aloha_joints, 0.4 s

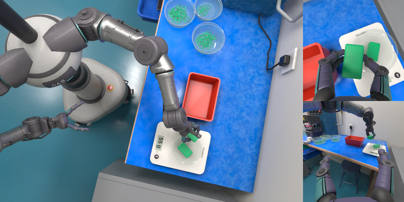R joints 130 29 21 143 -69 55 64, 260 -6 158, 33 94 -7, 94 -32 11, 83, tips 0 -50 96, 8 49 97, -8 49 97. L joints 113 32 44 63 96 50 -40, 521 289 104, 50 22 -84, 33 -94 -6, 28, tips 0 20 96, 8 -19 96, -8 -19 97. Torso joints 213. Camera 444 152 1056, -11 8 -99, 53 85 1
[1.973, 0.552, 0.777, 1.092, 1.667, 0.876, -0.700, 0.33, 0.000, 0.020, 0.096, 0.008, -0.019, 0.096, -0.008, -0.019, 0.097, 2.274, 0.515, 0.361, 2.502, -1.212, 0.962, 1.111, 1.00, 0.000, -0.050, 0.096, 0.008, 0.049, 0.097, -0.008, 0.049, 0.097, 0.213]

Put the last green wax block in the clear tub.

[1.765, 0.334, 0.935, 0.654, 1.819, 0.890, -1.058, 0.16, 0.000, 0.008, 0.093, 0.008, -0.010, 0.094, -0.008, -0.010, 0.095, 2.274, 0.515, 0.361, 2.502, -1.212, 0.962, 1.111, 1.00, 0.000, -0.050, 0.096, 0.008, 0.049, 0.097, -0.008, 0.049, 0.097, 0.213]
